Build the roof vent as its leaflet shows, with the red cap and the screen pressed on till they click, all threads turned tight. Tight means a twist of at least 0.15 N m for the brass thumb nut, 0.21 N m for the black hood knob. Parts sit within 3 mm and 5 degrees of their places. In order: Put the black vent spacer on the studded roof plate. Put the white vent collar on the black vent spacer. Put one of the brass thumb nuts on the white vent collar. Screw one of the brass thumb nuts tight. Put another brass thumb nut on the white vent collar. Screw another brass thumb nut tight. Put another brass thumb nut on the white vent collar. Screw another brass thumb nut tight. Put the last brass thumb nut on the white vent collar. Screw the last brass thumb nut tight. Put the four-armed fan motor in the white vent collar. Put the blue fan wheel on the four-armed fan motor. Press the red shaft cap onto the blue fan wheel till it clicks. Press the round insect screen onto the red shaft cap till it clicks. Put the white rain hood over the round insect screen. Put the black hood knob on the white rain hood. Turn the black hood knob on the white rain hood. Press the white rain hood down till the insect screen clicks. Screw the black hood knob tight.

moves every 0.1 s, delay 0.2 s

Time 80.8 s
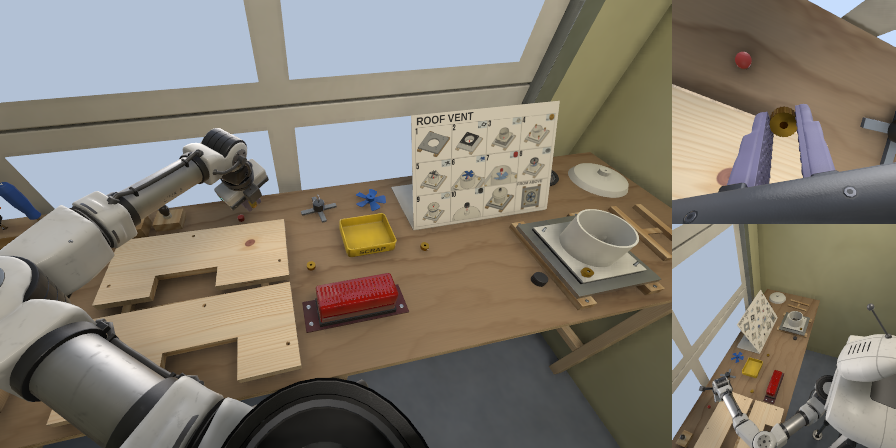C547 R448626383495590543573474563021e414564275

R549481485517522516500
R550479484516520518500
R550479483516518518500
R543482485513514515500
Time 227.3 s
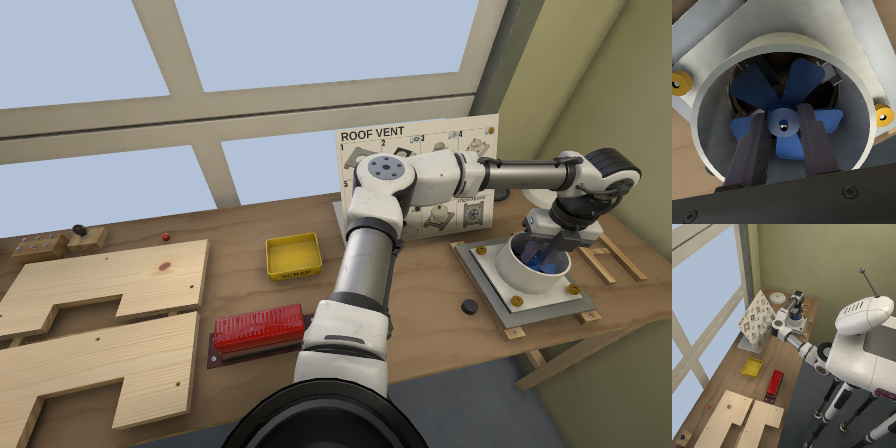C547 R606628341500600500599500483024e517571332

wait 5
R500500500500500500512
hold
hold
hold
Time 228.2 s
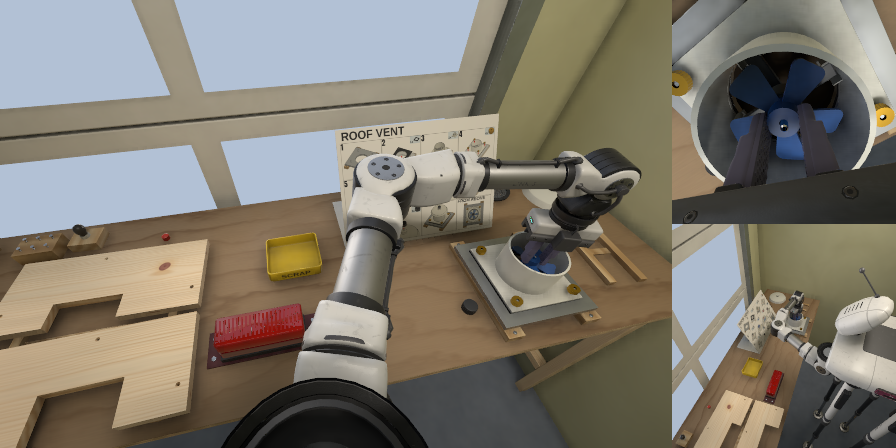C547 R606628341500600500599500483024e517571332

hold
hold
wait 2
R500481500
R497464500500499500500
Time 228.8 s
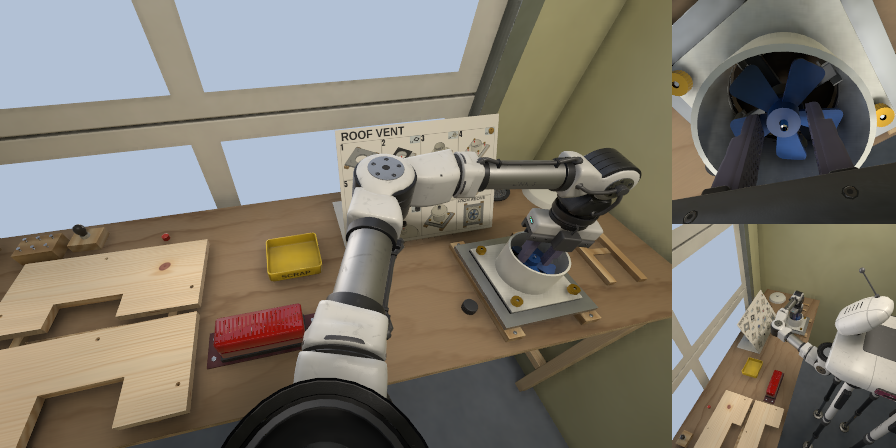C547 R606628341500600500599500483036e517571332

R480461503503491500500e481476501
R461472507506482500504
R446487511507477499500
R440498512507476499500e440490501
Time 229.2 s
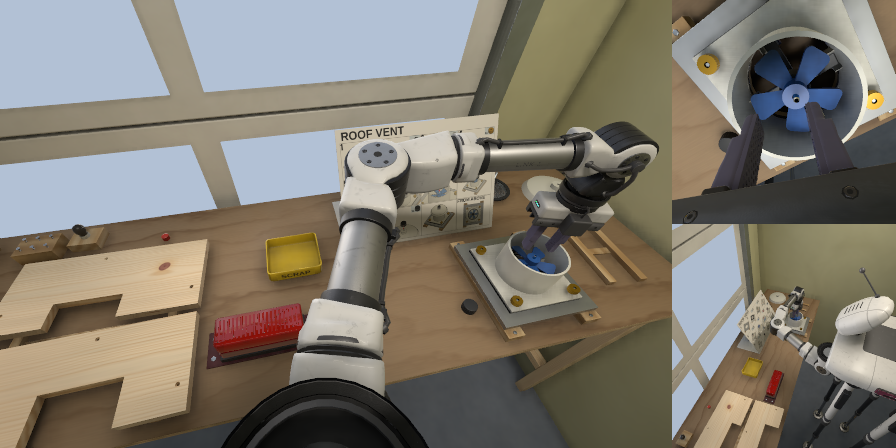C547 R598614342500600505600500496036e509562332

R438504512508476498500
R437505511508475497500
R437504511509474496500e437496488
R437504512509473495500e439494483
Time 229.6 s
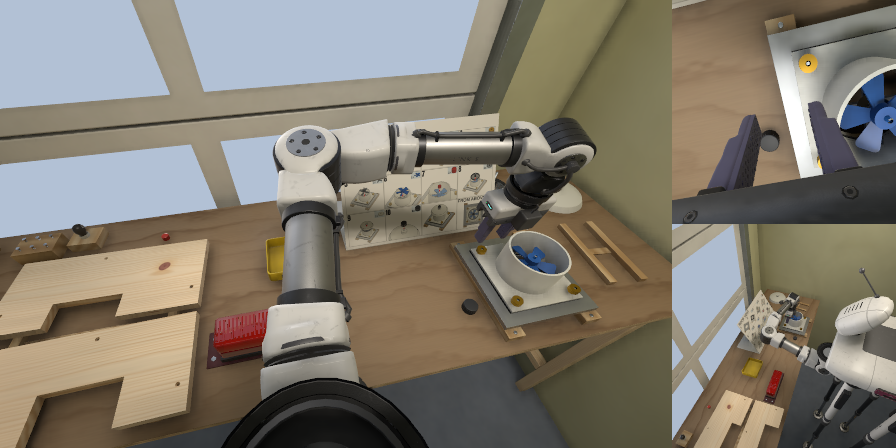C547 R572614347500599516595495531040e482560331

R438504512509473494500
R438504511509473493500
R438504511509474492500
R438504511508475492500e443505465
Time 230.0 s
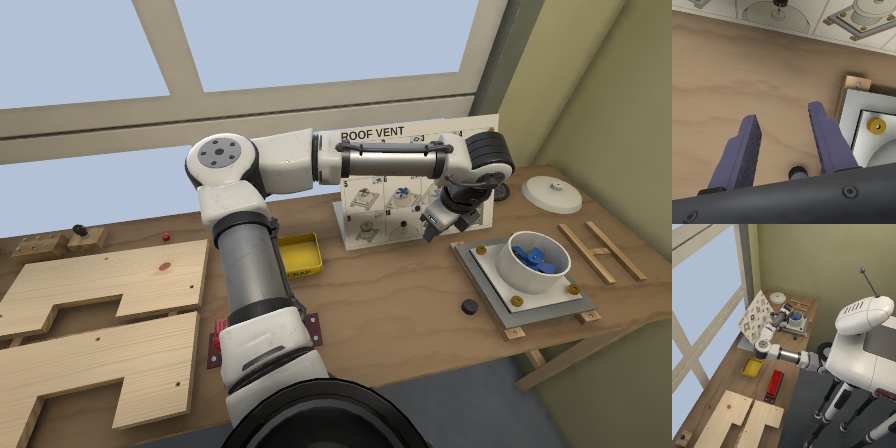C547 R545616352500595530575480564040e456560322

R438504511508476491500e446506460
R438504512508477491500
R437504512508478491500
R437504511507480491500
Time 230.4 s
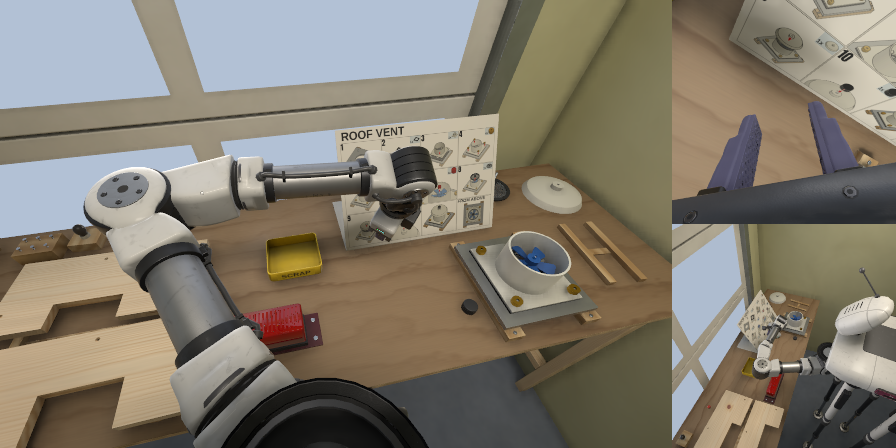C547 R519618357500591542544463582040e433564306

R438504510505482491500e462518448
R438504510502483491500e470514450
R438505509498483491500
R438505508495482491500
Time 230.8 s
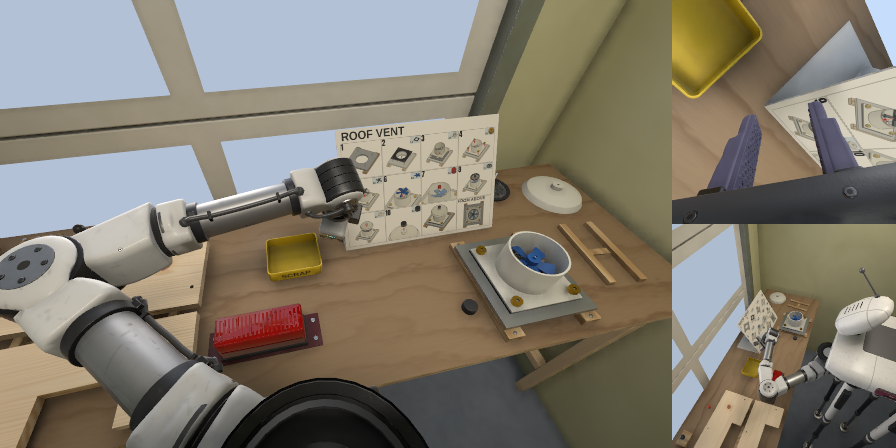C547 R492619361499588548515453587040e417571284

R438505508493480491500
R438505508493479491500e491507475
R438505508492478491500e493504479
R437505507492476491500e496502486
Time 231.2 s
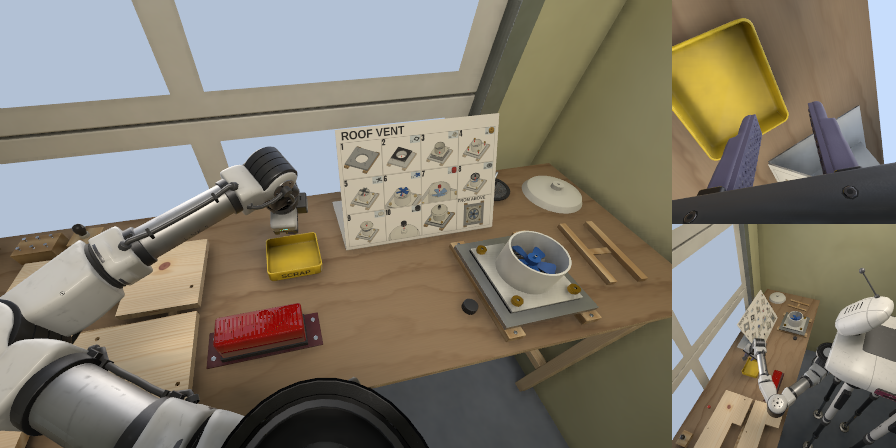C547 R466621364499592540483461590040e411576270

R437506507491475492500
R437506508491474492500
R438505508491474493500e501498504
R438505507491474494500e502497507
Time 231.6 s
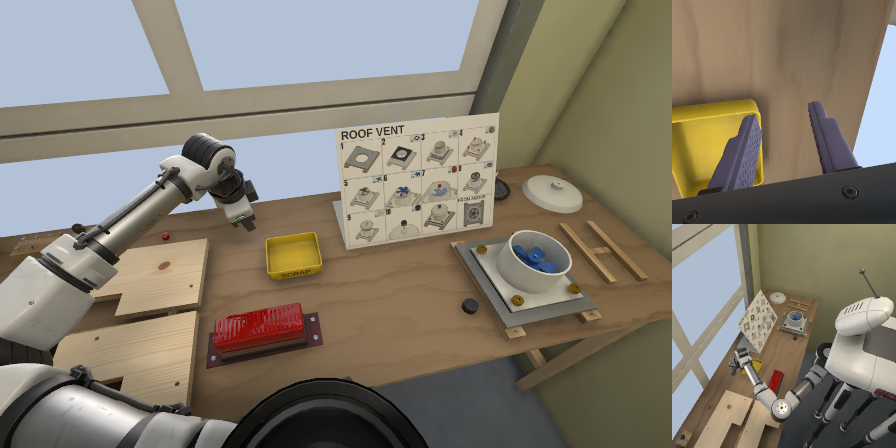C547 R439623367500596528447476581040e410578266

R438505507492474495500e503495512
R438506507492474496500
R437505507492475497500
R438505507492476498500
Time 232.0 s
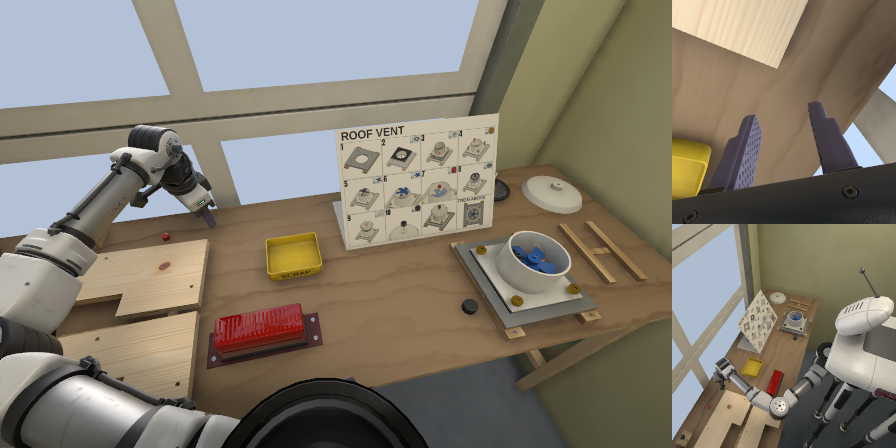C547 R412626369500599515418492557040e411576271

R442511507492476499500
R448519507492477500500e518498539
R464527505494483501500
R482529502497490502500
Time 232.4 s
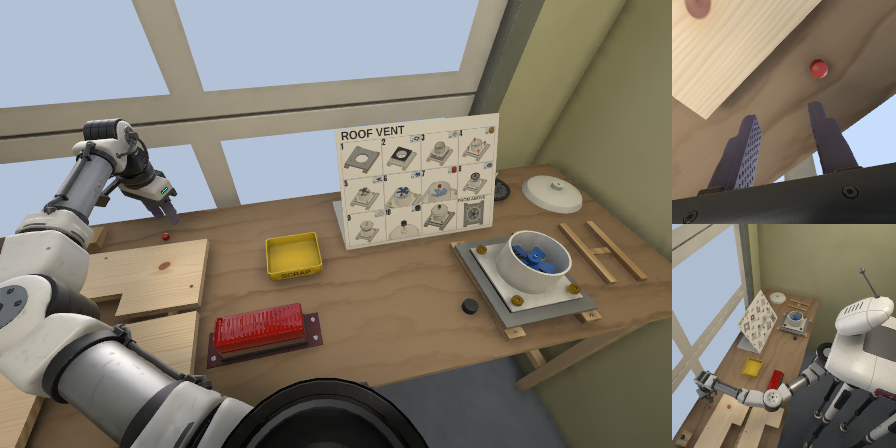C547 R388631372501600503403501526040e417576285

R494522501499496501500
hold
hold
hold
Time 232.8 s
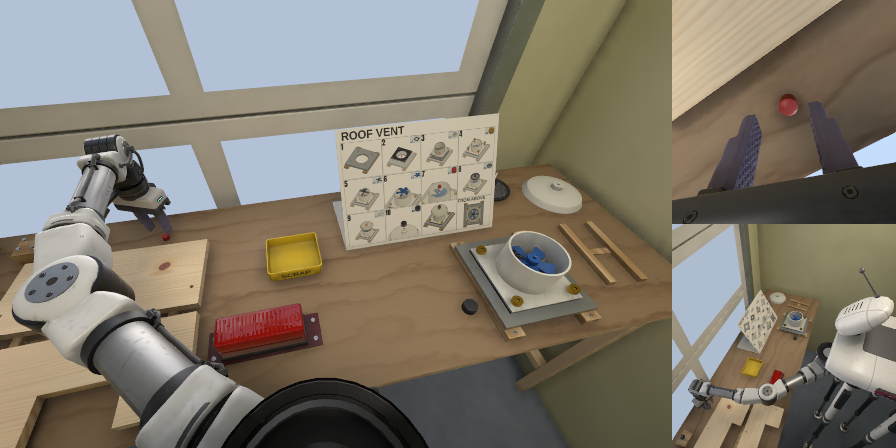C547 R383639372501600500401501517040e420580290

R499509501
R498518503
R499520503
R500516501
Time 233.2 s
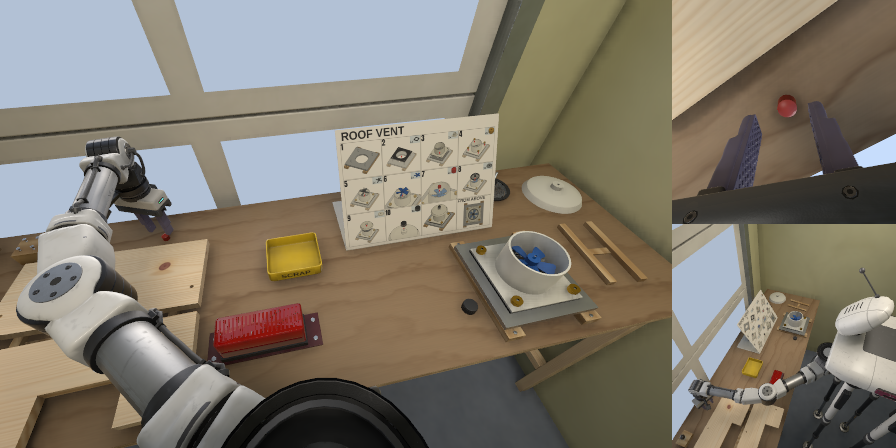C547 R383644373500600500401500517040e421582291

R500509500
R500503500
hold
R500500500500500500460
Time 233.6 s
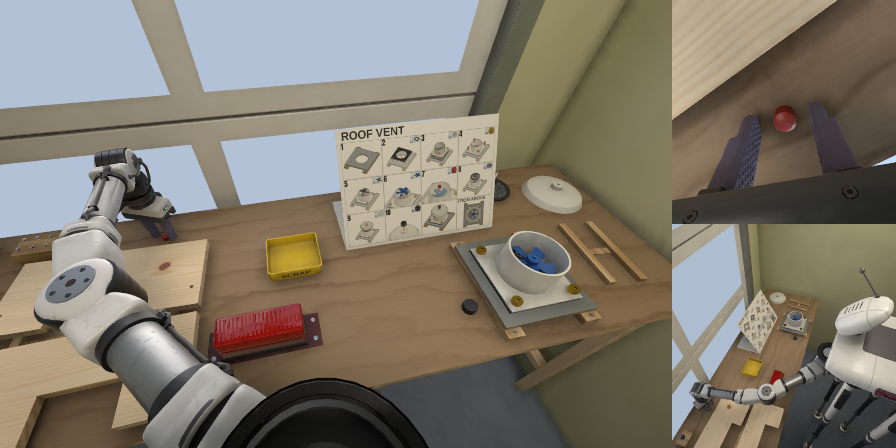C547 R383647373500600500401500517040e421584292

R500500500
hold
hold
hold
hold
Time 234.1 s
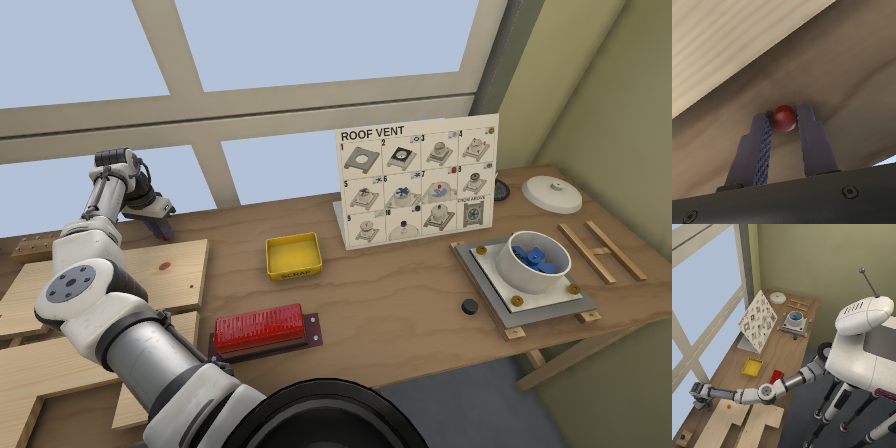C547 R383647373500600500401500517017e421584292

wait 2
R502485499502506501500
R506471498504514503500e486484479
R513467496507524506500
R521474493509532508500
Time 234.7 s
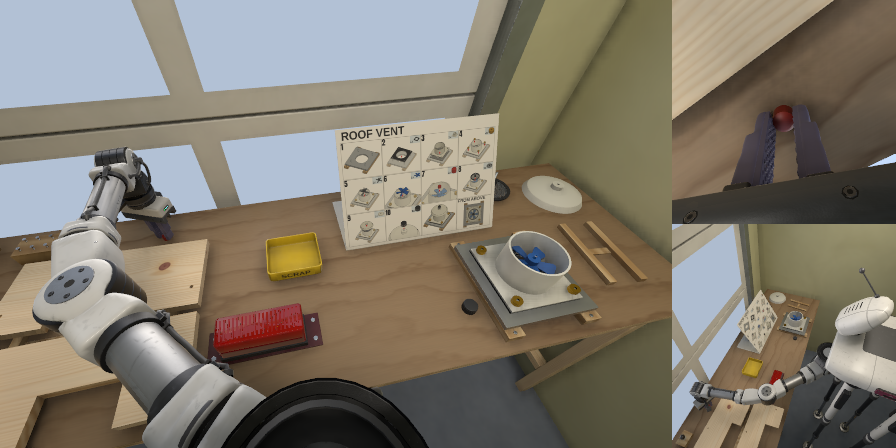C547 R383643373499600502403498523017e419581287

R525481491509537510500
R528485491509537512500e485496457
R529486491508536514500e488493462
R528486491507536515500e491493465
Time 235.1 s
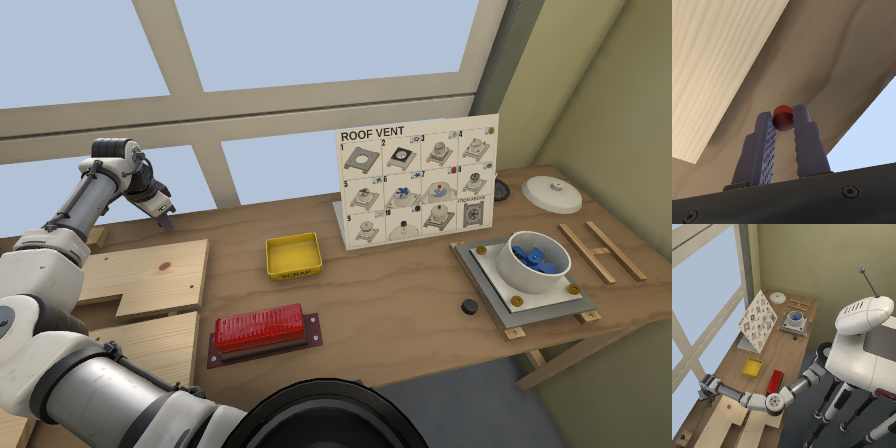C547 R392633370489598517425481563017e411578269

R526487491505536517500e493494469
R526486492505535518500e495493472
R526487491504534520500e497491475
R526487491503533521500e498488476
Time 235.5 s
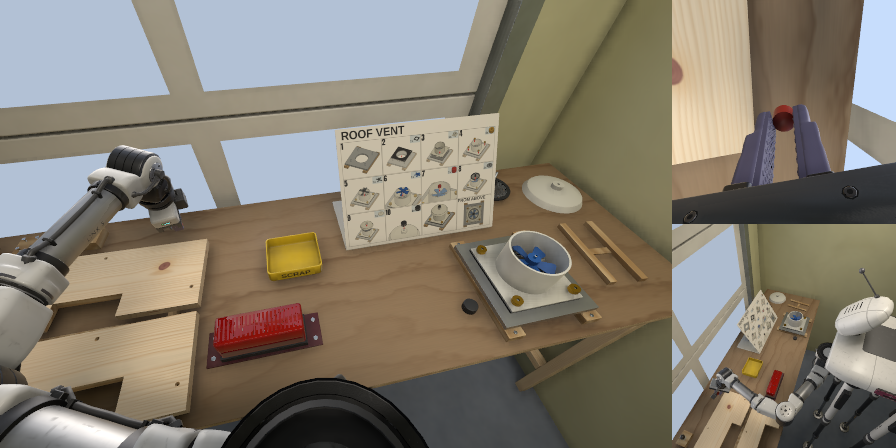C547 R403628366480592534474461588017e408575255

R526487491502532523500e499485478
R527485491502531524500e500482480
R528485490501529526500
R528484490501528527500
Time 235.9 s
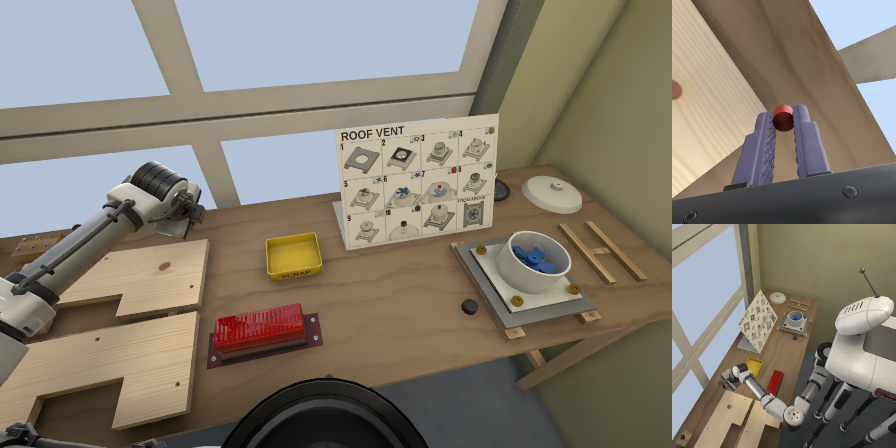C547 R415621363471582550531459586017e407569246

R530484489500527528500
R531484489499525528500
R527485490499520524500
R521489492499514518500
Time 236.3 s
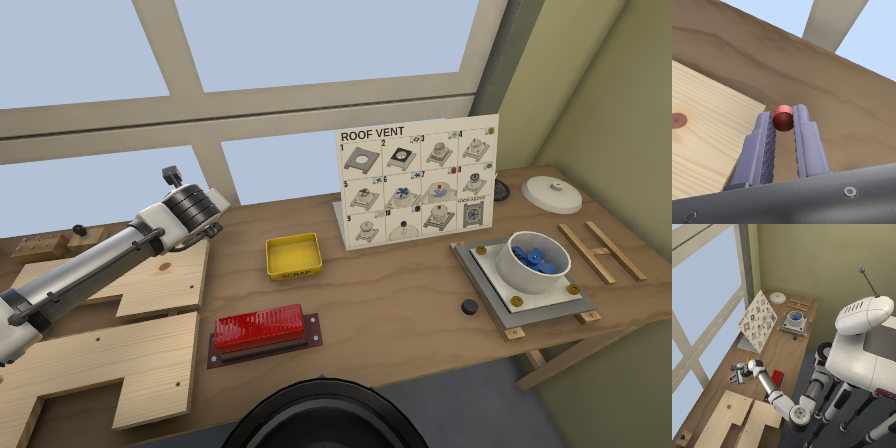C547 R427615358464568564575481563017e409559241

R512494495499507510500
hold
hold
R499500501500500499500
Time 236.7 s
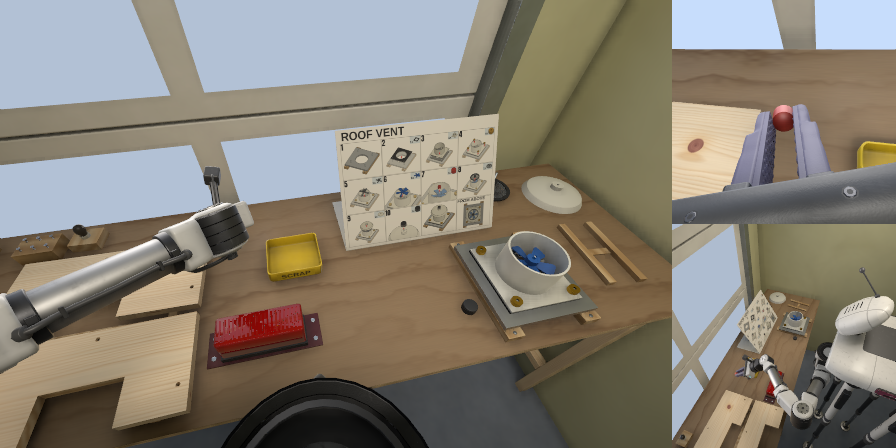C547 R435611355461561569587501549017e410554241

hold
R500500500
hold
B499498500
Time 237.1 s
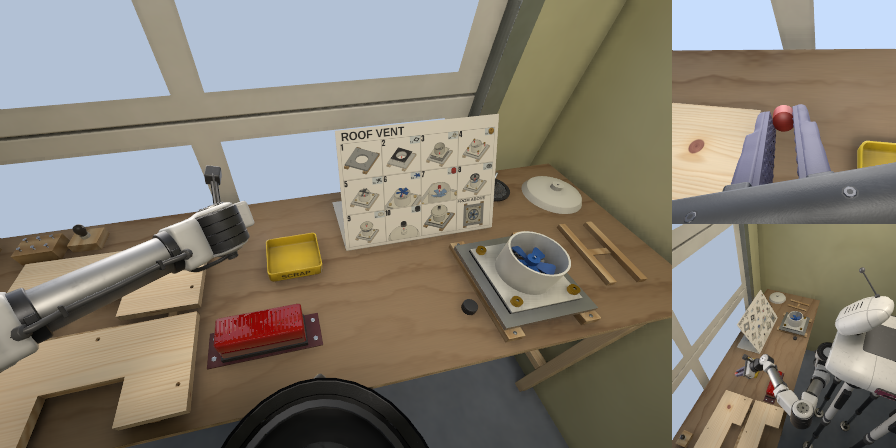C547 R435611356461561569587500549017e410554241

B499495500
B498491500
B496488500
B495485500
B494481500
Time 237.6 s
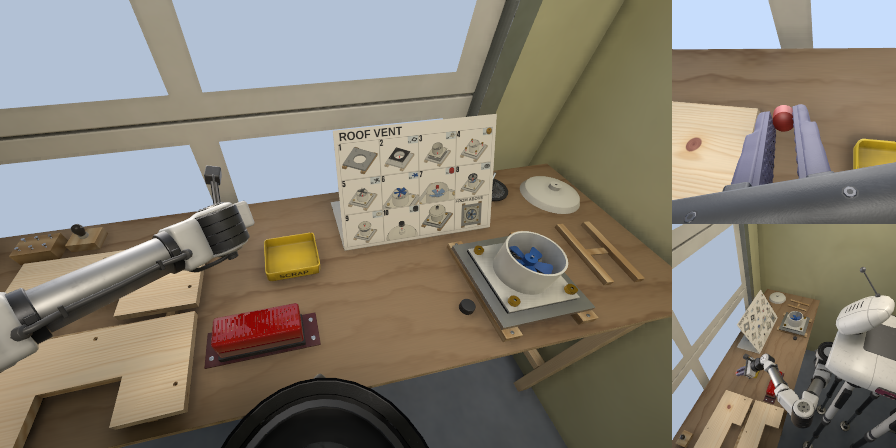C547 R435611356461561569587500549017e411554241

B493478500
B492475500
B491472500
B490469500
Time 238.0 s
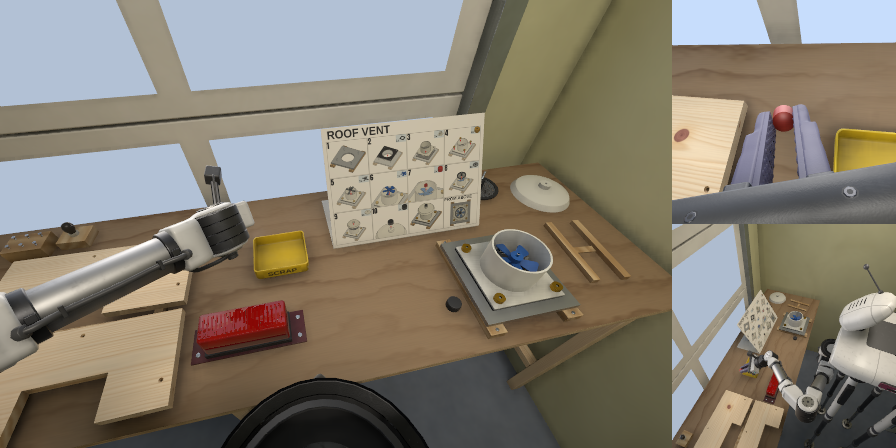C547 R435611356461561569587500549017e411554241

B490466500
B489464500
B488462500
B487460500
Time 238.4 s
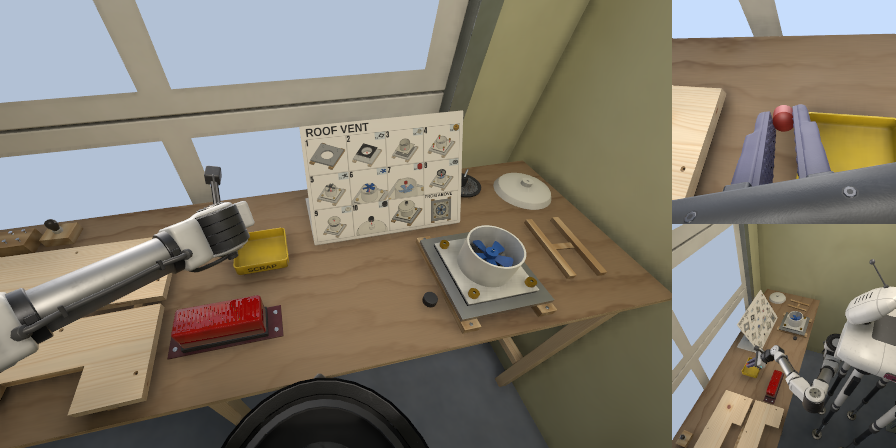C547 R435611356461561569587500549017e412554241

B487458500
B487457500
B487456500
B486455500
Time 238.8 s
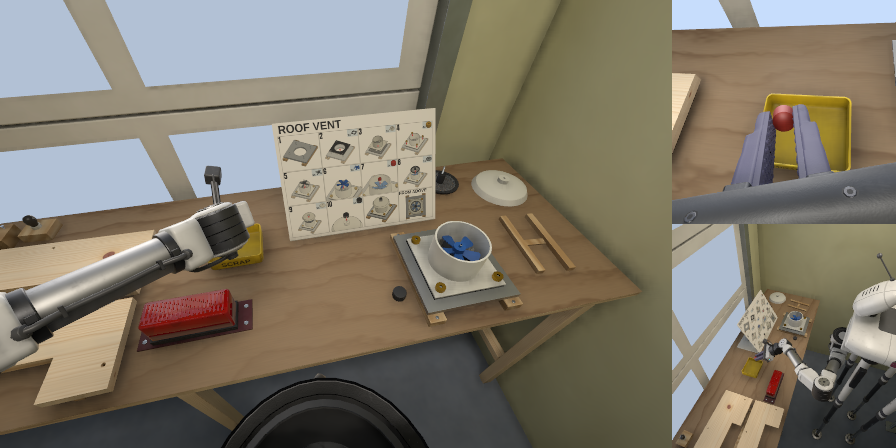C547 R435611356461561569587500549017e412554241

B486454500
B486454500
B486454500
B485454500
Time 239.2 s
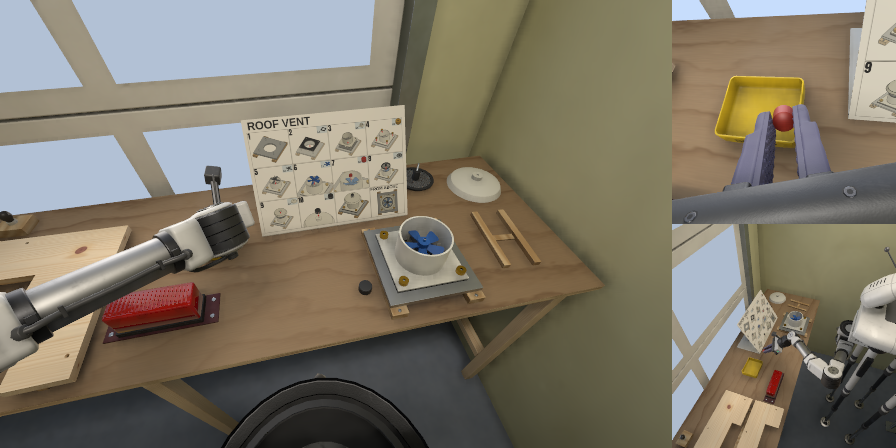C547 R435611356461561569587500549017e412554241

B486455500
B486456500
B487457500
B487458500
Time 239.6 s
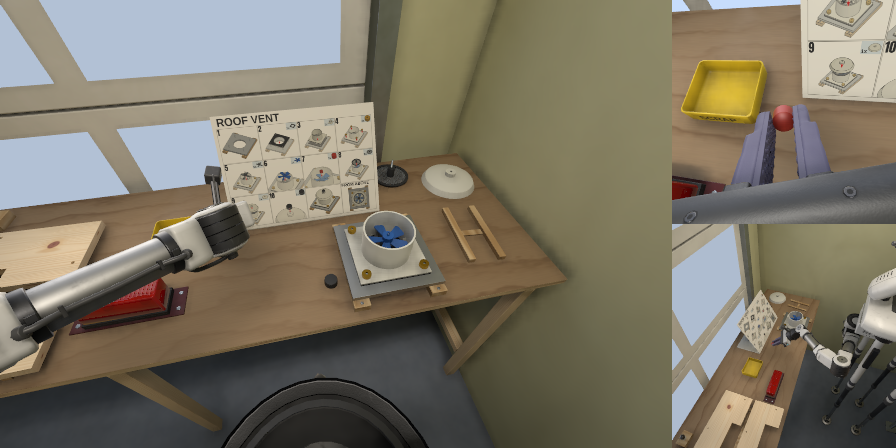C547 R435610356461561569587500549017e412555241

B487459500
B488461500
B489463500
B490466500
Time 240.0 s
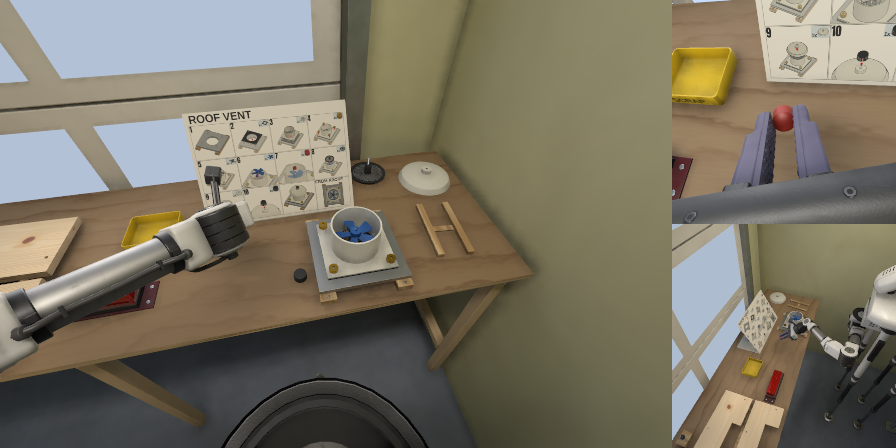C547 R435611356461561569587500549017e412554241

B490469500
B491471500
B492474500
B493477500
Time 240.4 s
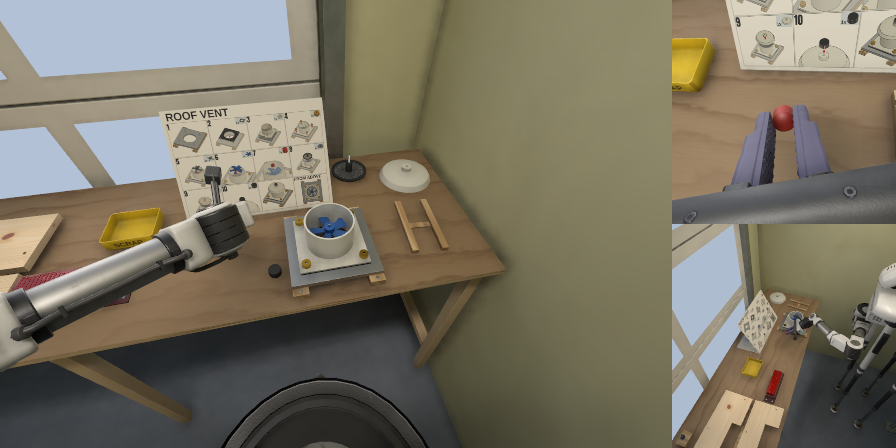C547 R435611356461561569587500549017e411554241

B494481500
B495484500
B496487500
B497490500
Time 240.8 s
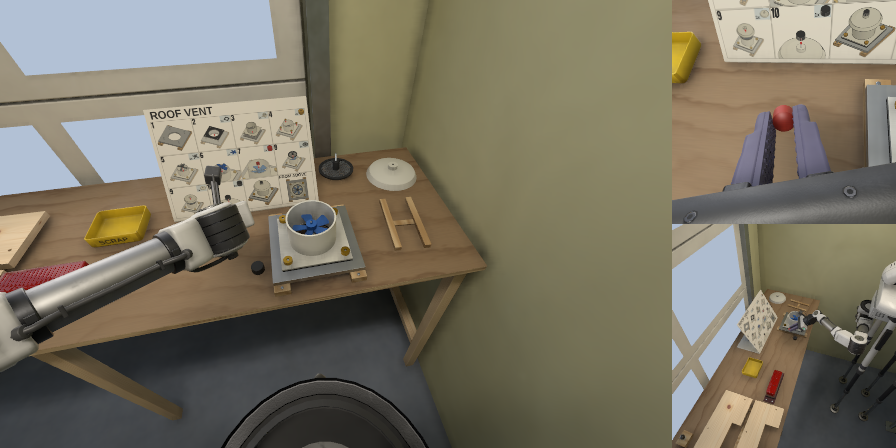C547 R435611356461561569587500549017e410554241

B498494500
hold
hold
hold
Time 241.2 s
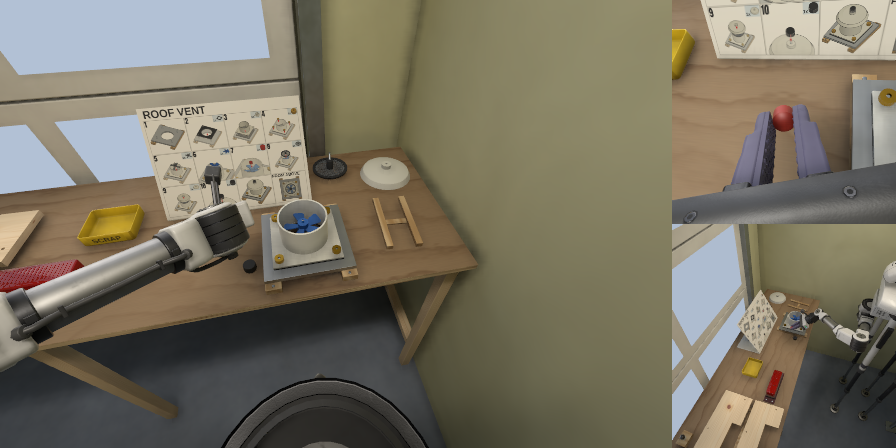C547 R435611356461561569587500549017e410554241

hold
hold
R515498506494500497500
R531497511487500494500
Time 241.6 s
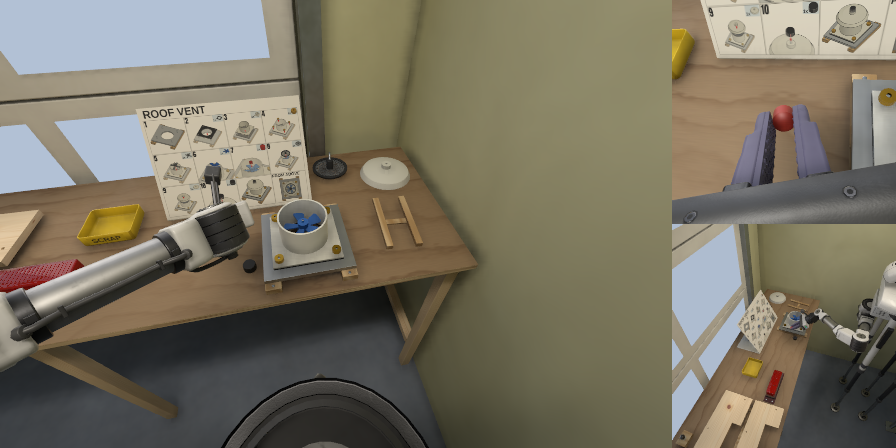C547 R435611356461561569587500549017e410554241

R541496515482501491500
R544495515479501489500e508497552
R544495514478501488500e509507554
R543496512478501488500e514502552
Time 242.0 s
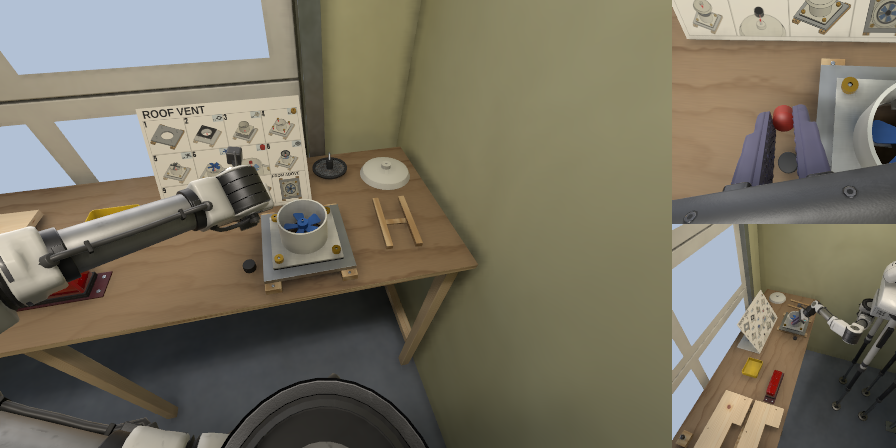C547 R450609361470580552588501548017e413548260

R542496512478501489500
R542496511478501489500
R538504509478501488500
R531513507479501488500
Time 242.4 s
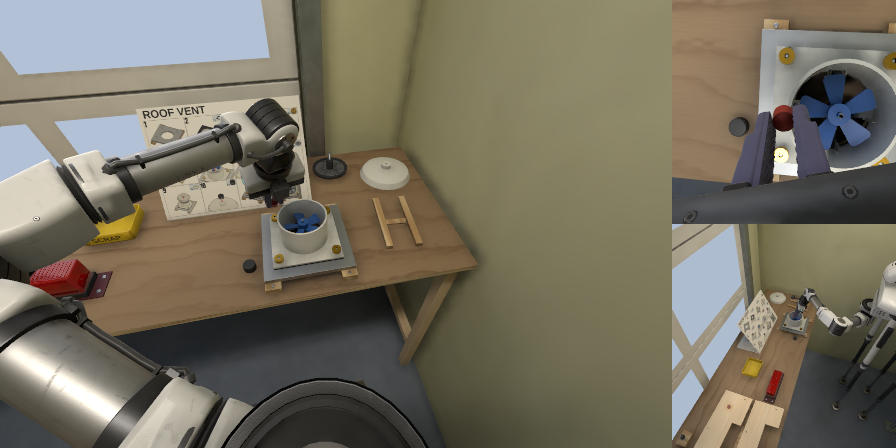C547 R468607366486596524588501547017e420549282

R520521504485501491500e512516527
R510523502492500495500e506512514
R504516500497500498500
R501508500
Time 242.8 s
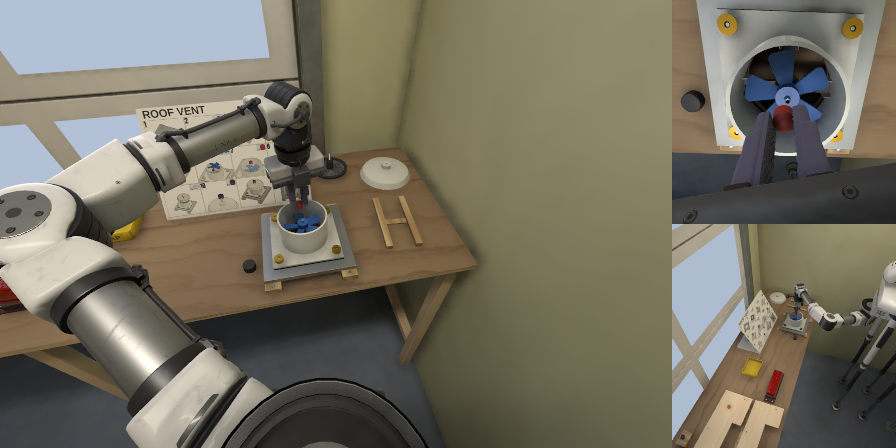C547 R478615368500600501589500545017e426556294

R500502500500500500500
hold
R500500500
hold
